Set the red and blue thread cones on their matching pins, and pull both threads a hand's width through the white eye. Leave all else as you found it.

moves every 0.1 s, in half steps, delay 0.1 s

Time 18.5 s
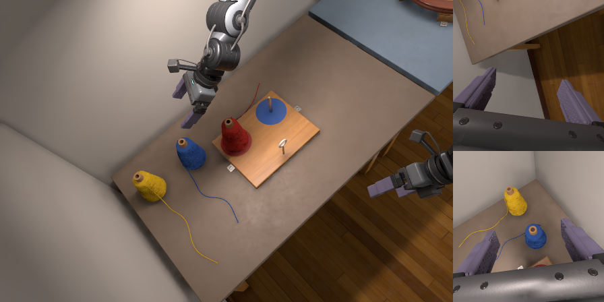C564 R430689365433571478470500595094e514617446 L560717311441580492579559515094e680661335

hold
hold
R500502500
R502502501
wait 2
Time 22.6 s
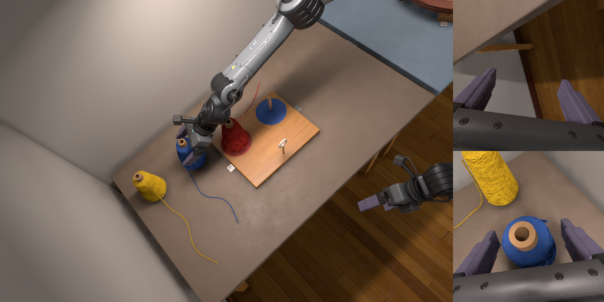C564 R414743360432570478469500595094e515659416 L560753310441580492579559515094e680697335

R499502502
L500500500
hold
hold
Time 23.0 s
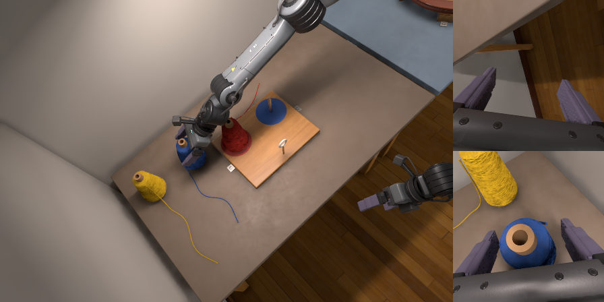C564 R414744360432570479469500595094e516659414 L560753311441580492579559515094e680697335

hold
R500500500500500500460
R500500500500500500460
R500500500500500500460
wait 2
R500500500500500500460
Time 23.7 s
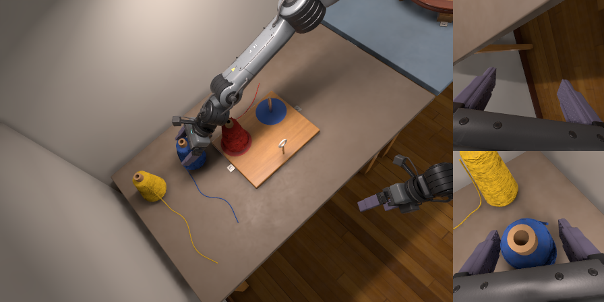C564 R414743360432570479469500595080e516659414 L560753311441580492579559515094e680697335

R500500500500500500460
R500500500500500500490
R500492500500500500490
R502476501500500500490
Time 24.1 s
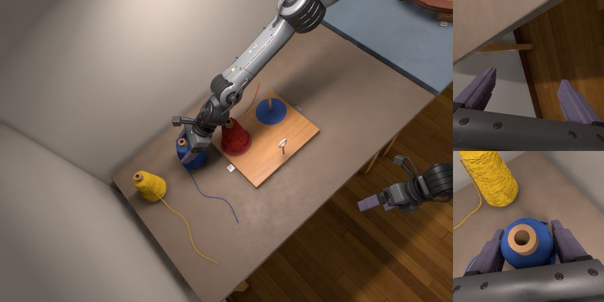C564 R414743360432570479469499595068e516659414 L560753310441580492579559515094e680697335

R501452498
R501432496
R508416490
R518406483498496499500
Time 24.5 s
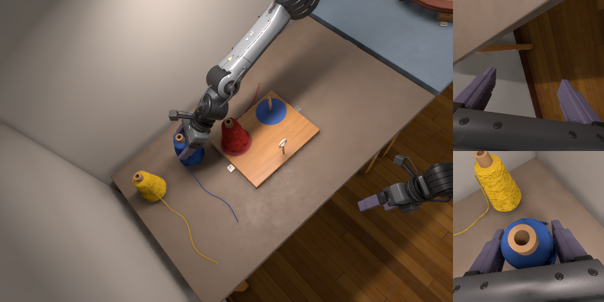C564 R415732359432570479470499595068e513655423 L560753311441580492579559515094e680697335

R529402472498490499500
R541406465500484500500
R558420459500478500500
R575442454500474500500
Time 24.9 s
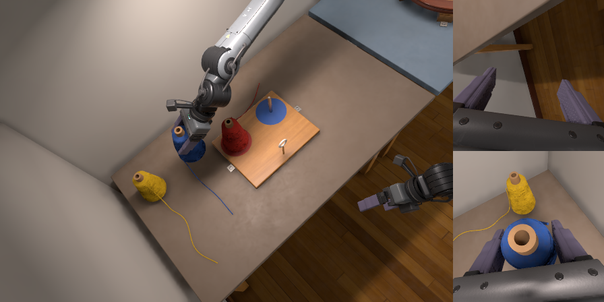C564 R421714354434571474463500593068e510649435 L560753311441580492579559515094e680697335

R589466454500470500500
R599488458498466499500
R602498467498464499500
R601500475500464500500
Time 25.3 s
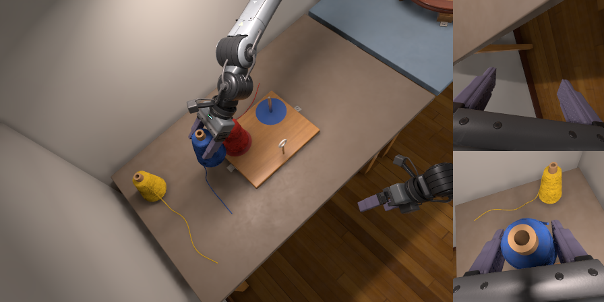C564 R443706344443570458441500581068e511646443 L560753310441580492579559515094e680697335

R601498484500464500500
R601500494500464500500
R601500509500462500500
R600500523498462499500
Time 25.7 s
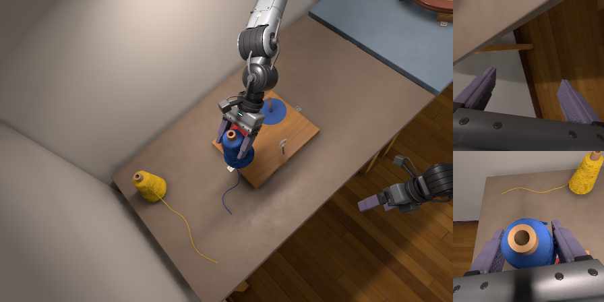C564 R465706342456570445421499562068e513645453 L560753310441580492579559515094e680697335

R593500542498464499500
R585500561500466500500
R571498577500468500500
R554500590501470498500
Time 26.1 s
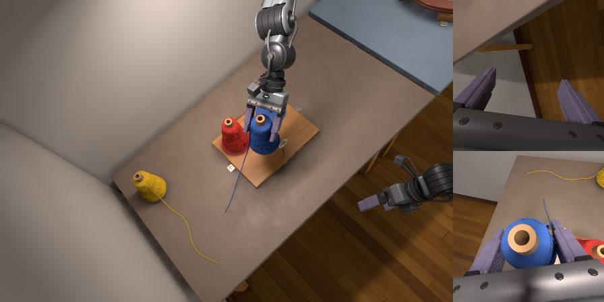C564 R485706353472570435408499539068e518639469 L560753311441580492579559515094e680697335

R533500600501476498500
R518500603500482500500
R504500605500486500500
R494498606
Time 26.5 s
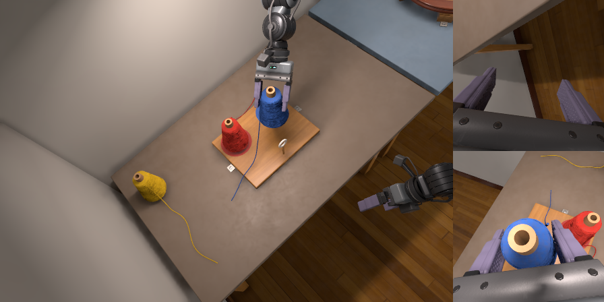C564 R492706375483571431403500524068e528626485 L560753311441580492579559515094e680697335

R486506597
R486522580
R488532553
R492534529
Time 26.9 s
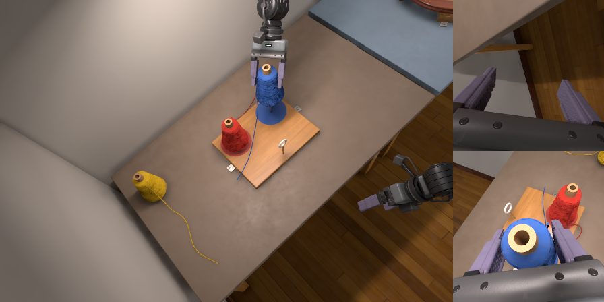C564 R489709395484571431402500522068e535615493 L560753311441580492579559515094e680697335

R496526511
R499512504
hold
hold
